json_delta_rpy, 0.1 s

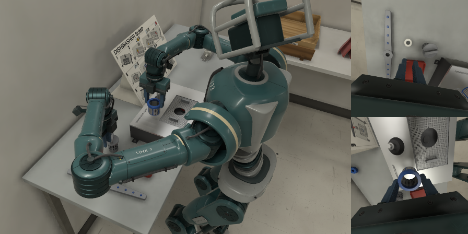R 369 27 164, 1 0 -100, -98 -17 -1, 56. L 400 278 134, 1 0 -100, 17 -98 0, 17. Base. Camera -138 725 913, 36 -62 -69, -84 -55 6

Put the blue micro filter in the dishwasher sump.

{"right": {"position": {"x": -13.3, "y": -19.7, "z": 0.3}, "grip": 0.42}}
